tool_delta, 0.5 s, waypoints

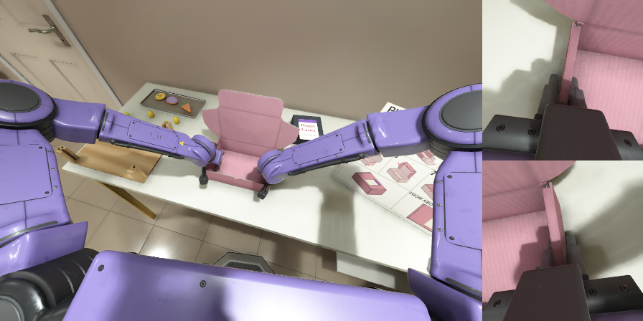R 118 595 353, 13 88 47, 96 0 -27, 13. L -106 592 414, 7 86 50, 96 8 -26, 16. Base. Head 7 56. Camera 619, 0 83 56, 100 0 0

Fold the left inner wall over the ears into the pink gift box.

R499498504500502499494 L492498518504500501495 B500500500
